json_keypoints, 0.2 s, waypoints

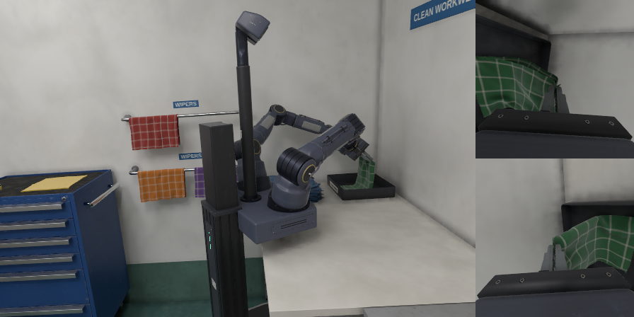R 719 74 1003, 75 -17 -63, -57 32 -76, 3. L 762 192 1003, 72 -27 -64, 61 -20 77, 4. Base. Camera -571 -1123 1420, 39 89 -22, 91 -42 -7
{"right": {"points": [627.9, 94.5, 1078.9, 725.0, 70.6, 1011.4, 712.1, 78.0, 994.1]}, "left": {"points": [675.7, 224.3, 1080.3, 769.2, 189.8, 1012.5, 754.9, 194.5, 994.4]}, "base": [0.0, 0.0, 0.000]}

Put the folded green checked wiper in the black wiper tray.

{"right": {"points": [641.2, 86.9, 1058.7, 739.6, 63.1, 993.5, 728.4, 69.8, 977.4]}, "left": {"points": [689.3, 218.7, 1060.4, 783.4, 183.8, 993.8, 771.6, 187.6, 978.2]}}
